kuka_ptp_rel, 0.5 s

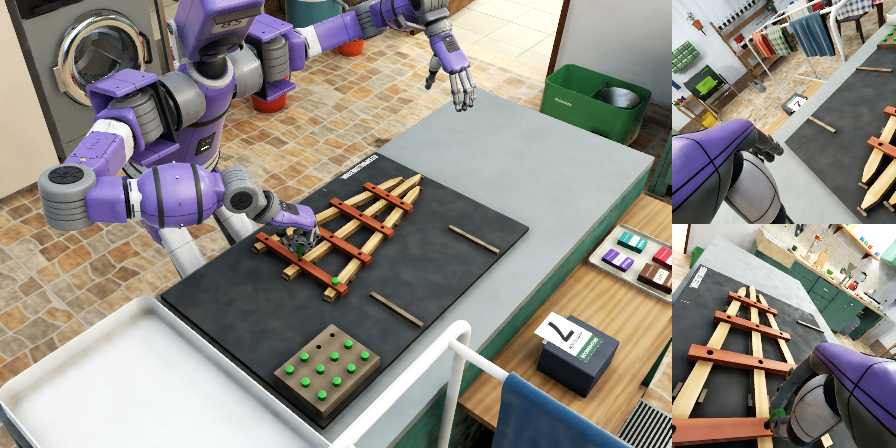R joints 135 58 -105 121 94 -44 1, 468 -99 77, 1 5 -100, 49 87 4, 6, tips 15 36 124, 24 57 125, 6 57 125, -10 43 56. L joints 123 85 -60 106 94 -83 8, 472 387 229, 0 0 -100, -97 25 0, 96, tips 15 12 123, 21 -106 124, 4 -106 125, -13 -107 122. Torso joints 341. Base. Camera 1214 -783 1007, -52 55 -65, 73 68 0

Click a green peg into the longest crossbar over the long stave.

R: PTP_REL {A1 0.78, A2 0.18, A3 -3.01, A4 0.17, A5 -0.33, A6 2.86, A7 -0.48}
R: GRIP(0.0)
L: PTP_REL {A1 0.32, A2 -0.16, A3 0.25, A4 -0.17, A5 0.06, A6 -0.45, A7 0.01}
SET_torso({t1 -2.4})
